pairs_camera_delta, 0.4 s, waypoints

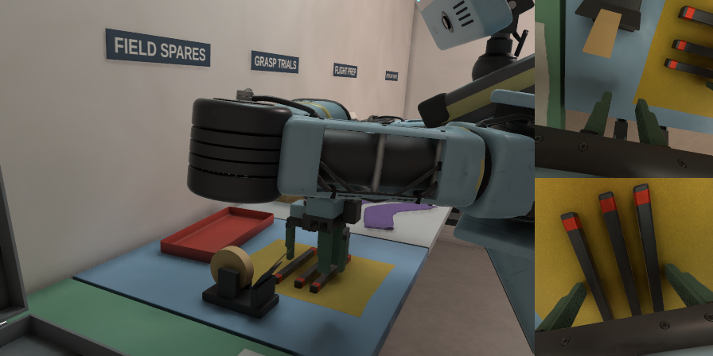R 103 176 961, -3 98 22, 87 14 -48, 108. L 105 142 756, -2 98 21, 49 -17 86, 34. Base. Camera 1199, 4 -98 -21

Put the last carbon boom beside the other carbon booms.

R: position x=-1 y=+9 z=+3 rotation rx=+0.1 ry=-0.1 rz=+0.5 grip=-16 | L: position x=+0 y=+0 z=+0 | base forward=+0 left=+0 turn_left=+0.0
